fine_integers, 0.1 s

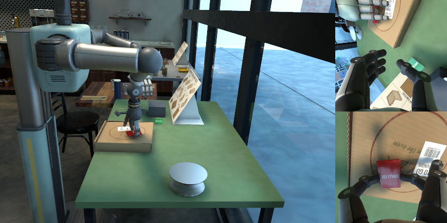R 352 1 863, -2 6 -100, -33 94 6, 41, tips 0 -33 129, 23 92 138, 0 26 130, -23 90 140. L 413 253 984, 17 -64 -75, -19 72 -66, 24, tips 0 22 145, 23 -20 146, 0 -20 147, -23 -20 147. Base. Camera 410 -1235 1459, 8 93 -36, 100 -7 4
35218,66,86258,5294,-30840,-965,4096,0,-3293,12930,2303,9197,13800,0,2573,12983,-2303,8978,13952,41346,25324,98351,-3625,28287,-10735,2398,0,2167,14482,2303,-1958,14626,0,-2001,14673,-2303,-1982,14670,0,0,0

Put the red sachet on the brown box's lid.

35171,134,85595,5296,-30878,-1046,2599,0,-3013,12845,2303,9178,13824,0,2227,12891,-2303,9155,13860,41329,25326,98356,-3623,28284,-10738,2404,0,2151,14472,2303,-1940,14627,0,-2010,14668,-2303,-1983,14600,3,-4,-1
